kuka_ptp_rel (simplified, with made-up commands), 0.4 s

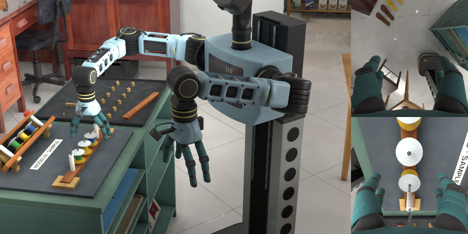R joints 97 54 -102 93 94 -83 82, 510 -272 74, 0 0 -100, 74 -68 0, 112, tips 19 -65 131, 19 64 131, -19 64 131, -19 -64 131. L joints 126 54 -111 68 -74 105 -77, 519 403 276, 0 0 -100, 0 -100 0, 112, tips 19 66 131, 19 -66 131, -19 -66 131, -19 66 131. Torso joints 605. Base. Camera 1094 1363 947, -45 -78 -43, -86 51 -2

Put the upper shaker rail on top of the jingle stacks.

R: PTP_REL {A1 0.80, A2 0.12, A3 0.25, A4 0.13, A5 0.48, A6 -0.87, A7 -0.02}
R: GRIP(90.2)
R: SET_thumb({thumb_x 0.0, thumb_y 12.0, thumb_z -0.3})
R: SET_index({index_x 0.0, index_y -13.4, index_z 0.3})
R: SET_middle({middle_x 0.0, middle_y -12.9, middle_z 0.1})
R: SET_ring({ring_x 0.0, ring_y 12.9, ring_z 0.2})
L: PTP_REL {A1 0.01, A2 0.05, A3 0.00, A4 0.07, A5 -0.01, A6 -0.01, A7 0.02}
